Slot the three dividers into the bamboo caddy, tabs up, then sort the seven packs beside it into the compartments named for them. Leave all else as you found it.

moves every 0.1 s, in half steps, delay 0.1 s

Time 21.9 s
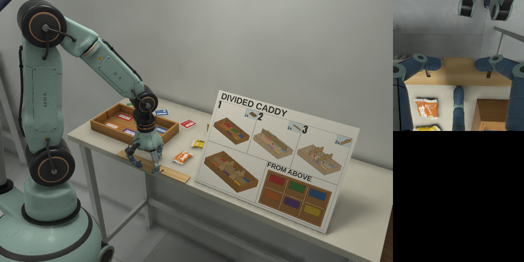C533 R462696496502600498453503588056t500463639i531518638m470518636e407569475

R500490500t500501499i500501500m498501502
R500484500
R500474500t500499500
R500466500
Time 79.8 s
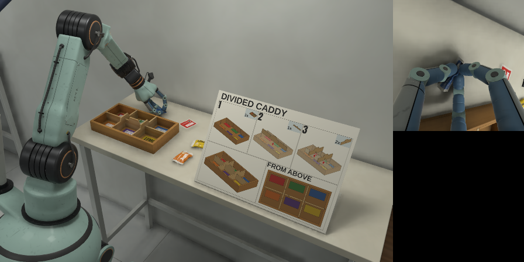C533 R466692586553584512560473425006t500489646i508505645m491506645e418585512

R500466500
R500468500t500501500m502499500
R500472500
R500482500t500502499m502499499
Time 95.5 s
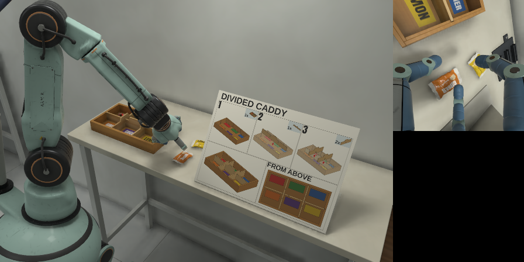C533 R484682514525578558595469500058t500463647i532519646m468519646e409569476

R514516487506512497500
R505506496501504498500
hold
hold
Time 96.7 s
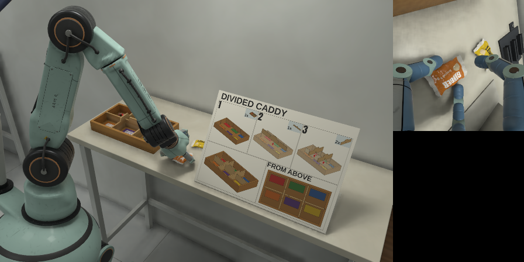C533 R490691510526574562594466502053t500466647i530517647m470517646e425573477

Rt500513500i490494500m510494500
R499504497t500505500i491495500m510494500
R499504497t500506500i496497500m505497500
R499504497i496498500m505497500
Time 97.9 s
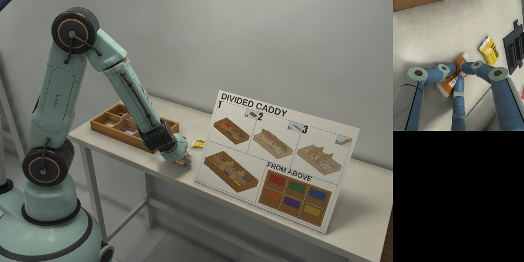C533 R489693509526574562594466501013t500487645i512507645m487509645e427573477

R501500498m502498499
R501492498t500501500
R500484500i499500500
R500474500
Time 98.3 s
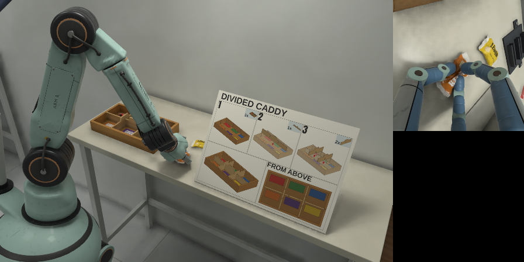C533 R489692508526574562594466501012t500487646i511506645m488508645e426573477

R500466500i499500500
R500466500
R500470500
R500482500
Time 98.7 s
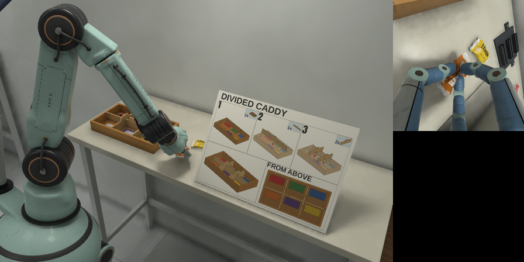C533 R489685508526575561594466501011t500487646i511506645m488508645e420571477

hold
hold
hold
R495488504497488498500
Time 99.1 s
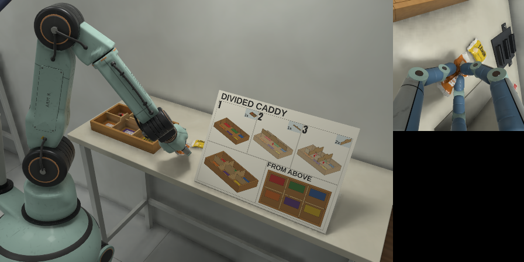C533 R489684508526574562594466501011t500487646i511506645m488508645e418571476

R491478509490476497500
R481474514487470495500
R472474521487468495500m502498500
R462474527487468495500
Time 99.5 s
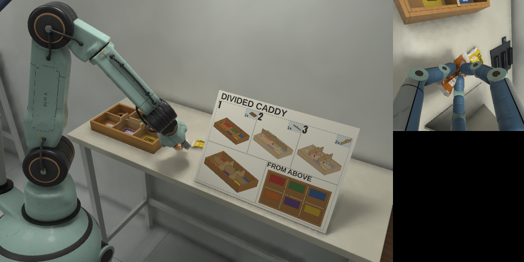C533 R485679511516579559590464523010t500487646i510506645m488508645e412570476

R455474532485468494500
R445476538485466494500
R437478543487466495500m501499499
R433480545487466495500i501500501m500499500
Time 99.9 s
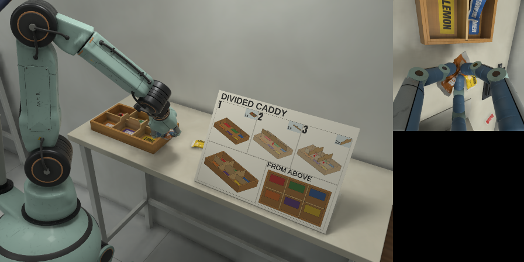C533 R473674519506585553580464548010t500487646i510506645m489507646e401568474

R430482548487466495500t500500501m499500500
R423484551485466494500i501501501
R421488552485466494500
R419492555486466497500
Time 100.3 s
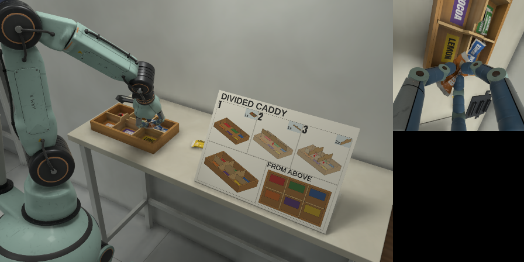C533 R459671528499589545565466568012t500487647i511507646m487508646e395568469

R419494558486466497500
R420498556487466495500
R421502555487466495500
R422504553487466495500
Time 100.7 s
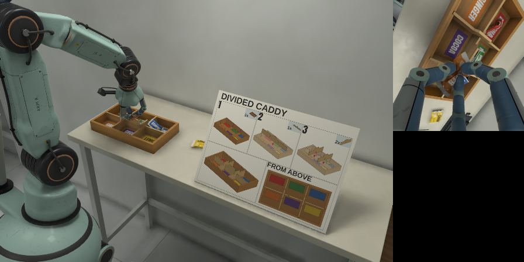C533 R441671540494594534545473585012t500487647i511507646m487508646e396567462

R426508550486466497500
R433510547486466497500
R439514544487468495500
R447516537487468495500
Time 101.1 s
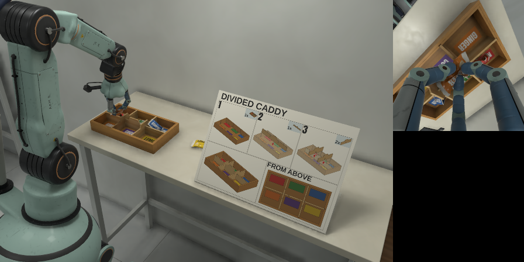C533 R426672550491597521521481596012t500487647i511507646m487508646e404568466

R455518532485468494500
R465520526485468494500
R472524521487468495500
R484530512490476497500
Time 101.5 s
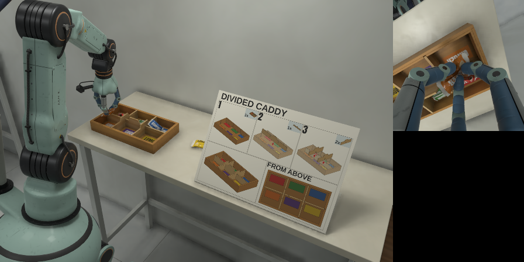C533 R417677556493600506493493600012t500487647i511507646m487508646e409570479

R493534505494484499500
R497536501
R499534502498498499500
R500520500t500497500i503501501m498501501
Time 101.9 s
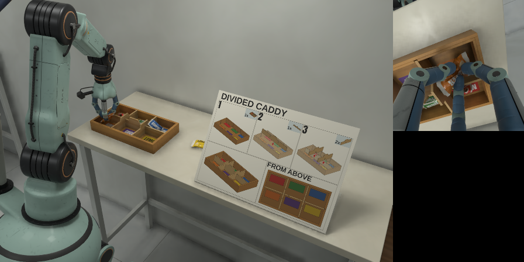C533 R416684557494600503486496599012t500487647i511507646m487508646e410571485

Rt500495500i504502501m497502501
R501496498502500501500t500485500i513507501m488506501
R500492500t500494500i505503500m495502500
R500490500t500490500i510505500m491505500
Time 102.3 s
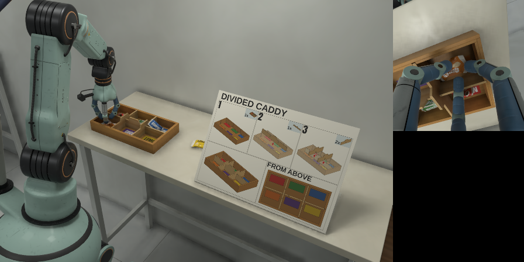C533 R416685557494600503486496599028t500477647i519511647m481511647e410571486

R500492500
R500494500
hold
Ri501501500m499501500
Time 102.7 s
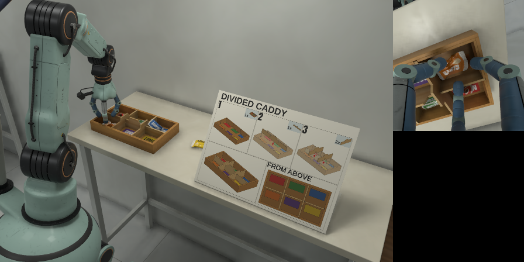C533 R416683557494600503486496599043t500471647i526514647m475514647e410571485

hold
hold
R503488499497496496500t500495500i504503500m495503500
R506474497493490492500t500494500i505503500
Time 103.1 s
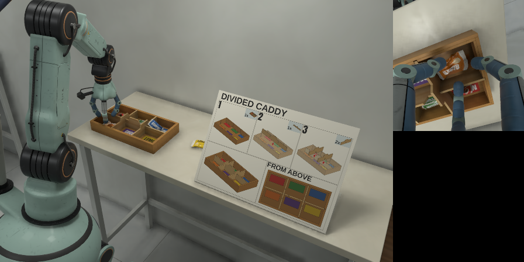C533 R416682557495600502484497599046t500469647i527515647m473515647e410571485

R521470491489484487500
R538472485484478484500m498501500
R556478478483476481500
R567482473483476481500
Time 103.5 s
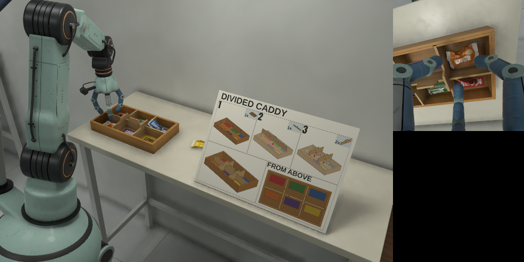C533 R422677554504600493472508596055t500464647i531518647m470518647e410571484

R579484469483474481500
R587488466481474480500
R594492463481474480500
R596498464481474480500
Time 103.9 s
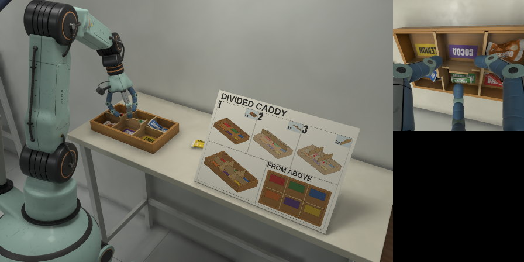C533 R443673546521596482455526586055t500464647i531518647m469518647e411571484

R601500462481472480500
R601504462481472480500
R600508464481472480500
R599510466483474481500
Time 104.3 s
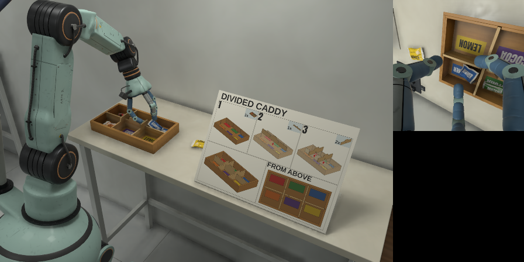C533 R465674538538589476443543570055t500464647i531518647m469518647e413572486

R599512466483474481500
R596516467481472480500
R591518468481470480500
R586520470483472481500
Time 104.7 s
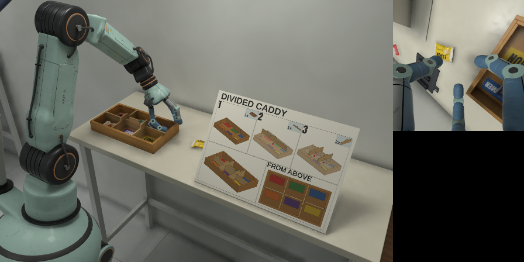C533 R486677531554580474437559551055t500464647i531518647m469518647e416573489

R577520472485472482500
R569522474483472481500
R560522479483472481500
R548524483484472484500
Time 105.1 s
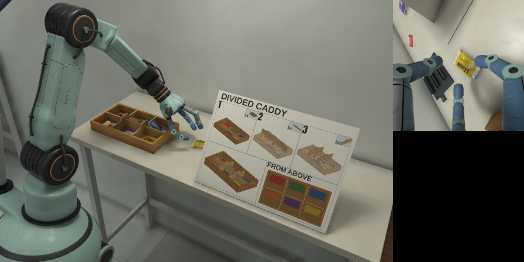C533 R500680526566571476437570533055t500464647i531518647m469518647e420575491

R534524489485474485500
R519522495487478486500
R508514498493486492500
hold
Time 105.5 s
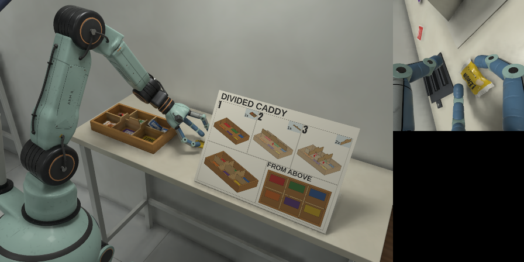C533 R507684524577562482440579515055t500464647i531518647m469518647e424577495

hold
hold
R500506509500504500500
R500514516499510502500
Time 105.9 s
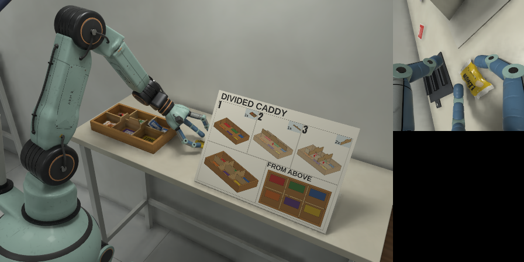C533 R507685525577561482441579515055t500464647i531518647m469518647e424578496

R500522516499514502500
R500526512500514500500
R502524505
R499520502t500506500i494497500m506497500
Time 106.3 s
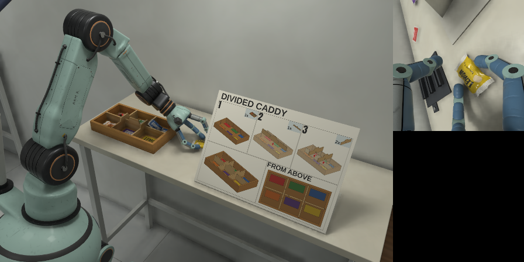C533 R507690527575561475442579519055t500464647i531518647m469518647e428582502

R497512501t500512500i489494500m511494500
R497508501t500512500i489494500m511494500
Rt500512500i489493500m511493500
R500504500t500504499i495497498m505497498
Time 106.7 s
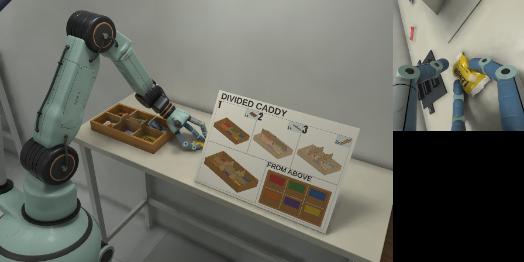C533 R507692527575561475442579519033t500476647i522512647m479512647e429583503

R497504501t500504498i494497497m506497497
Rt500504499i494497498m506497498
R497502501t500501500i499500500m501500500
R497504501t500501500i498499500m502499500
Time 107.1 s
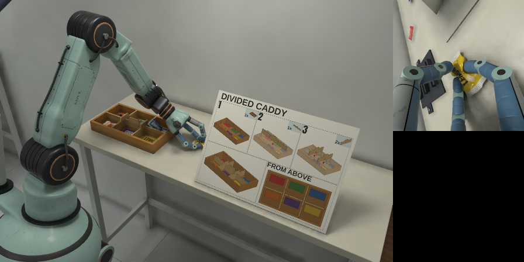C533 R506692527575561475442579519020t500482646i516509646m484508646e429583503

Rt500501500i497499499m503499499
R497504501
hold
R497504501i499501500m501500500
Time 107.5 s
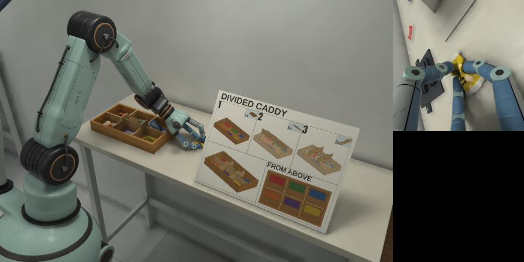C533 R506693528575561475442579519017t500483646i515507645m486507645e429584504

Rt500501500i498500500m502499500
hold
Rt500501500i497500500
Rt500501499m503500499
hold
